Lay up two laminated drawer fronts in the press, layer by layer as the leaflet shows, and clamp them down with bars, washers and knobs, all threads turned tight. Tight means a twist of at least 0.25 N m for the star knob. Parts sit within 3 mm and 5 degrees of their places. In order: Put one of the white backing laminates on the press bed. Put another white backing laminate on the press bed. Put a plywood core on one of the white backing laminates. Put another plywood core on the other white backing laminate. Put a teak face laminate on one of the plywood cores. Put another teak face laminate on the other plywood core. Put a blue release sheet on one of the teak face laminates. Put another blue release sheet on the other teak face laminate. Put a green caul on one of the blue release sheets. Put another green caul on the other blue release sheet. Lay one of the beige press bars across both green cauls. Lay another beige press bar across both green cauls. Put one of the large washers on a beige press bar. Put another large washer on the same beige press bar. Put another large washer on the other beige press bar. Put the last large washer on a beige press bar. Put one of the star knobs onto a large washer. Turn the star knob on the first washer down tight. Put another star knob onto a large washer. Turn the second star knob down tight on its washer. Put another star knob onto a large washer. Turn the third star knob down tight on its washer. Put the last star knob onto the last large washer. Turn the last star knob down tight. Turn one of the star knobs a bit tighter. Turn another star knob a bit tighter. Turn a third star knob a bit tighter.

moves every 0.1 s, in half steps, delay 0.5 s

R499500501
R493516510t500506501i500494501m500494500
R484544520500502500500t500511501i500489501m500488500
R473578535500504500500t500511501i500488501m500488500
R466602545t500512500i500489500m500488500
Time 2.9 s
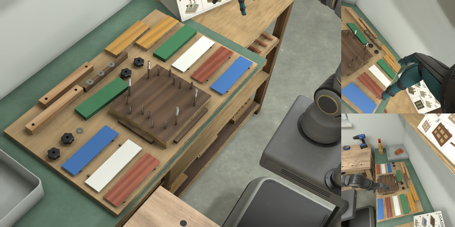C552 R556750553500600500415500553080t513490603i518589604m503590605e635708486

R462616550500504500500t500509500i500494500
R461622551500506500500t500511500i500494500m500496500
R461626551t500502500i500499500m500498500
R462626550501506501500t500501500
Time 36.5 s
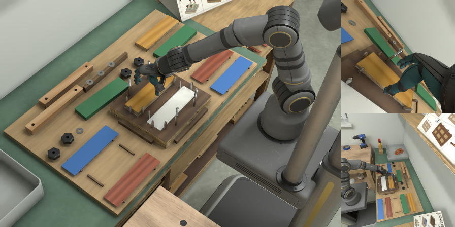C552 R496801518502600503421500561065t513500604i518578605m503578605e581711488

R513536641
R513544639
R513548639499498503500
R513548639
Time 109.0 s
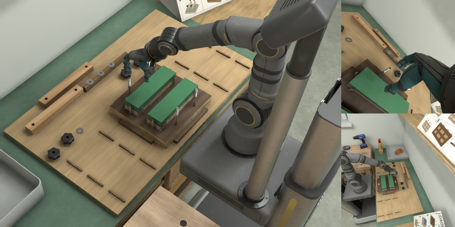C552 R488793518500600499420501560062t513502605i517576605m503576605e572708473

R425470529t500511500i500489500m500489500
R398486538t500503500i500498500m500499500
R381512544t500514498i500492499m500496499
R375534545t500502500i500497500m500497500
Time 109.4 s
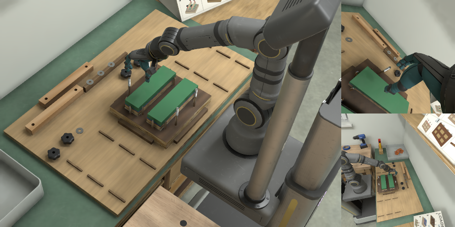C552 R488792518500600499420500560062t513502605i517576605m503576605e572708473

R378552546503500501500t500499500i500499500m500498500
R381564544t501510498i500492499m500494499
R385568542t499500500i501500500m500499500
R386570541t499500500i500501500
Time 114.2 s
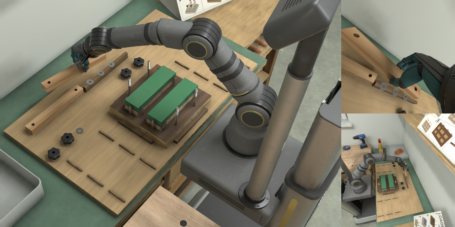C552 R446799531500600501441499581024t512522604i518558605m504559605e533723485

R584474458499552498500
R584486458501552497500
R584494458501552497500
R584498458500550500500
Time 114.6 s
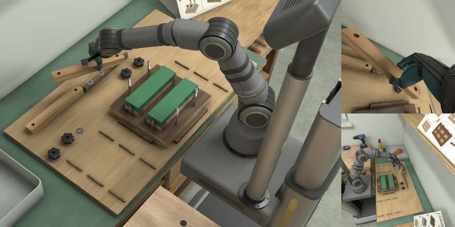C552 R459789524500600500467500594024t512522604i518558605m504559605e543716478

R582498459500550500500
R584498458500552500500
R581498457499552498500
R583500456499552498500
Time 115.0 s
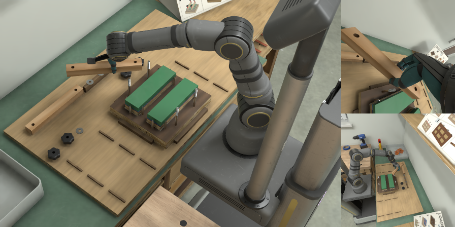C552 R473785517500600500495500600024t512522604i518558605m504559605e550712475

R581500457499552498500
R584500458499552498500
R573510463499546498500
R556528474499534498500
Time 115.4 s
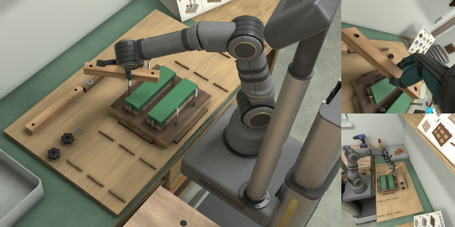C552 R486785510499600500523500597024t512522604i518558605m504559605e556710474

R536536482499522498500
R518530491499512498500
R509518496
hold
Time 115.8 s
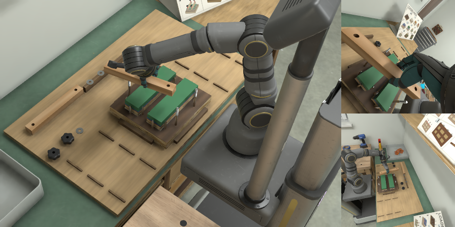C552 R501785502499600500553500585024t512522604i518558605m504559605e562709474

Rt504530488
hold
hold
R501504502504502504500
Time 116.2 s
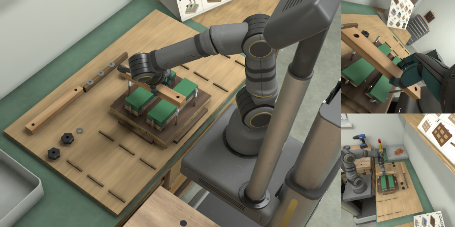C552 R505790499500600500561500579024t512522604i518558605m504559605e562709474

R500508500506502508500
R500510500
R500506500504500504500
hold
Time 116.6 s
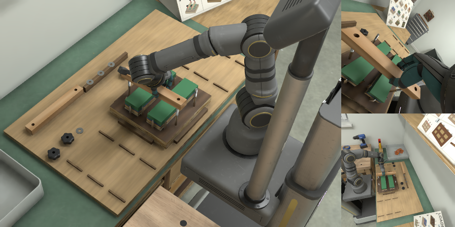C552 R506791499500600500561500579024t513522604i518558605m504559605e562709474

hold
hold
R501504502
R501508502500498500500
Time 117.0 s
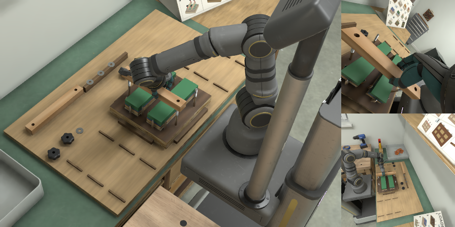C552 R506792499497600503562500579024t513522604i518558605m504559605e562709474

R501512502
R501512502
R501512502
R501512502
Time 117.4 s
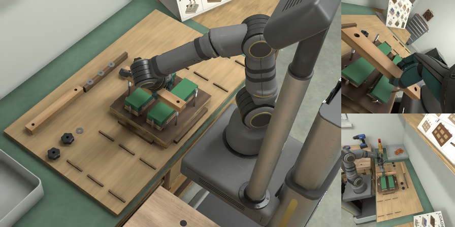C552 R505793499497600503562499579024t513522604i518558605m504559605e562709474

hold
hold
hold
R499494503
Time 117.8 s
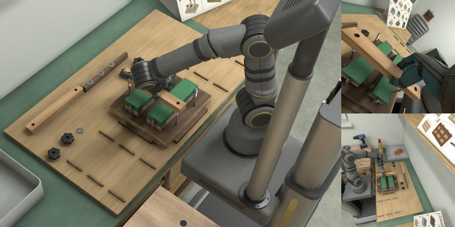C552 R506795499497600504561499579024t513522604i518558605m504559605e561709474

R501482502
R501480502
R501482502
hold
R499494503
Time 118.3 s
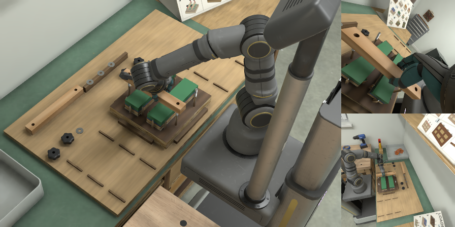C552 R506795499497600504561499579024t513522604i518558605m504558605e561709474

hold
hold
hold
R502502504500500504500
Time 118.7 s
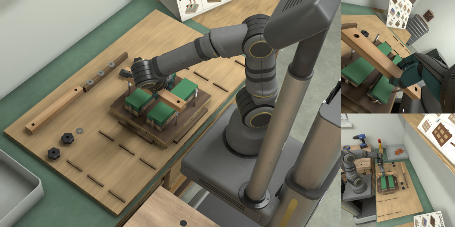C552 R506792499497600503561499579024t513522605i518558605m504558605e562709474

R503504505
R503504505499498507500
hold
hold
hold
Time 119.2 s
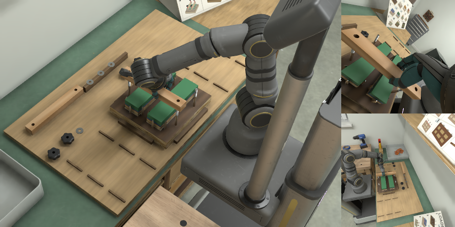C552 R506792499497600503561499579024t513522605i518558605m504558605e563709474

hold
R501502502
R501508502
R501512502
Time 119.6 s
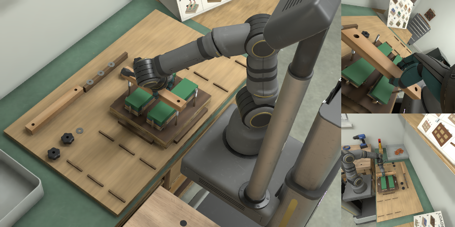C552 R506793500494600503560501580024t513522605i518558605m504558605e564709474

R499512503
R499512503
R501512502
R501508502
hold
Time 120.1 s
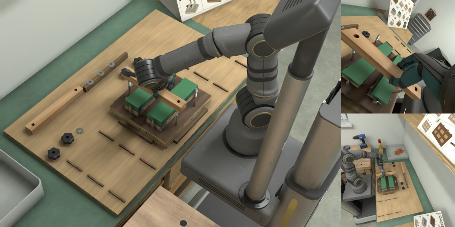C552 R506794500493600503560502580024t513522605i518558605m504558605e564709474

hold
hold
R501516502
R501532502
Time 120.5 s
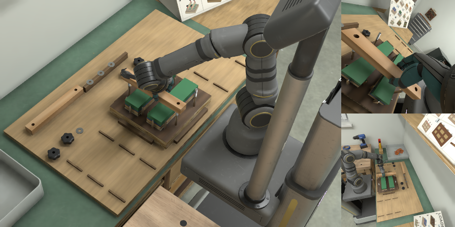C552 R506796500494600503560501580024t513522605i518558605m504558605e563709474

R501544502
R499546503
R499536503
R501524502
R501512502500500500500
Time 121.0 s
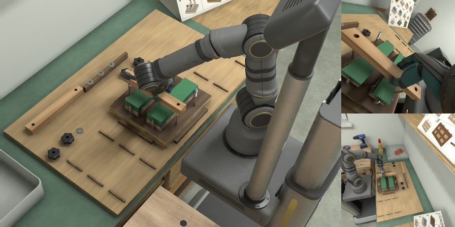C552 R506798500494600503560501580024t513522605i518558605m504558605e561709474

hold
hold
hold
Rt502516496i499491498m500494499
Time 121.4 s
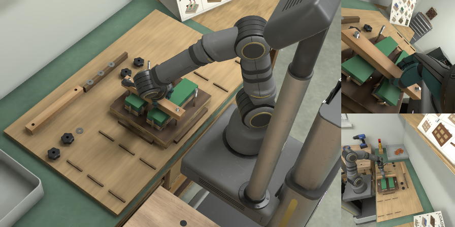C552 R506805500494600503560501580024t513522605i518558605m504558605e557710473

R500498500t501500500i500499500m500499500
Rt500499500i500501500m500501500
R500492500t500499500i500502500m500502500
R499466503t500499500i500502500m500502500
R495438507500498500500t500498500i500502500m500503500
R475428530499486498500t500493500i500506500m500505500
R451438558499472498500t500494500i500505500m500503500
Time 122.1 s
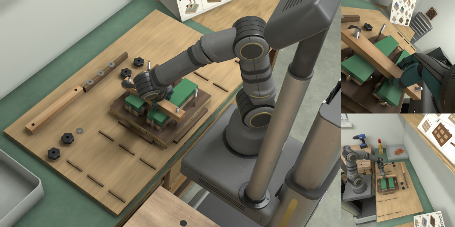C552 R506805500494600503560501580026t513520605i518559605m504559606e557710473

R431458577499460498500t500497500i500502500
R421474582501454497500
R418482577501452497500
R416486569501452497500
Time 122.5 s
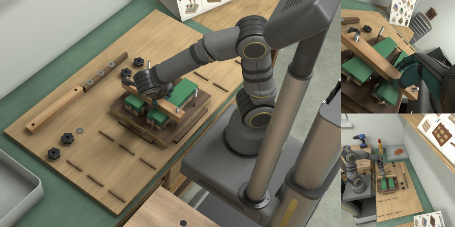C552 R505799500494600503560501580031t513518605i518561605m504562606e561709474

R414490561500452500500
R413496555500450500500
R413508546500450500500
R413520537502450499500
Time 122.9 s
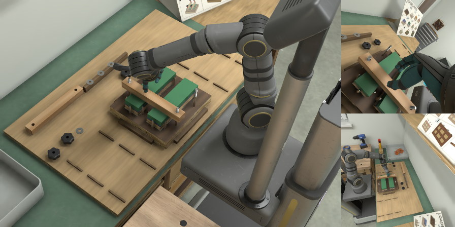C552 R493792513495600501538501592038t513514605i518565605m504564606e557710475

R411532527502452499500
R411538518502452499500
R409540510500450500500
R409540501500450500500
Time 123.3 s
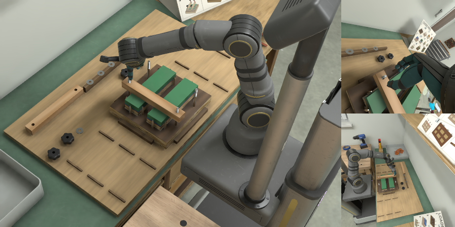C552 R479791522496600499512501599038t513514605i518564605m504564606e550712477

R409540492500450500500
R409540483501452502500
R409540474501452502500
R407540466500452500500
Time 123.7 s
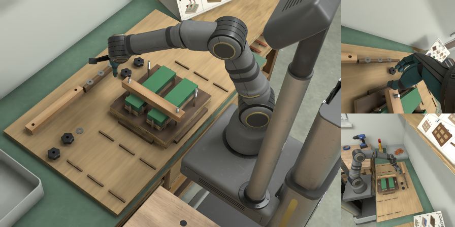C552 R467795525498600499489500599038t513514605i518564605m504564606e541717479

R405540458500450500500
R405540449500450500500
R405540440501450502500
R409540434501452502500
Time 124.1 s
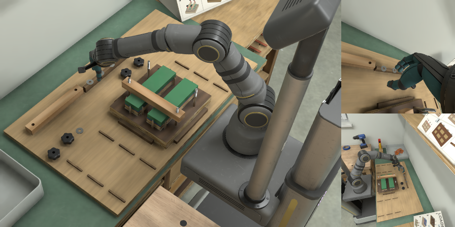C552 R450802523499600499459500591038t513514605i518564605m504564606e532723481

R423544440501460502500
R440546452500470500500
R464538469500482500500
R479524481500490500500
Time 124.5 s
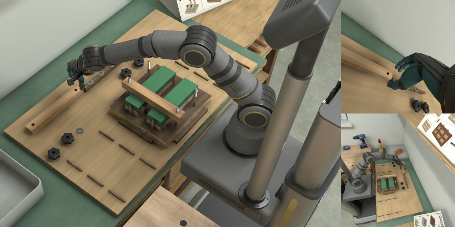C552 R436808517500600500438500578038t513514605i518564605m504564606e524731484

hold
R496504497
hold
hold
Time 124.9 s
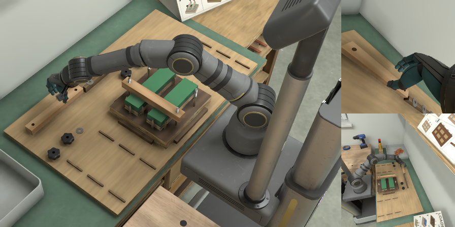C552 R424815508500600500423500563038t513514605i518564605m504564606e518740484

hold
R503518501
R503536501498500501500
R502544499
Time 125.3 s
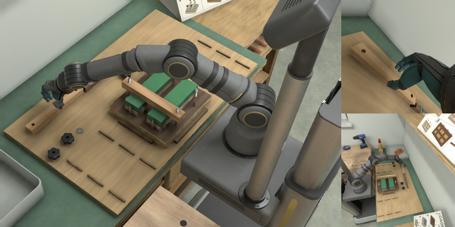C552 R422817506500600501421500561038t513514605i518564605m504564606e517741484

R502536499
R502522499
hold
hold
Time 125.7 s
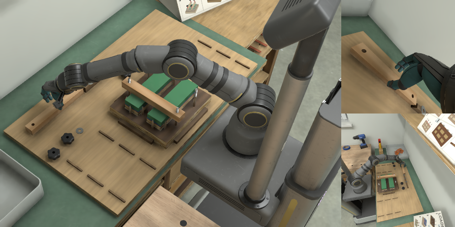C552 R422820506500600500421500561038t513514605i518564605m504564606e516742484

hold
hold
Rt500507500i500495500m499494500
hold
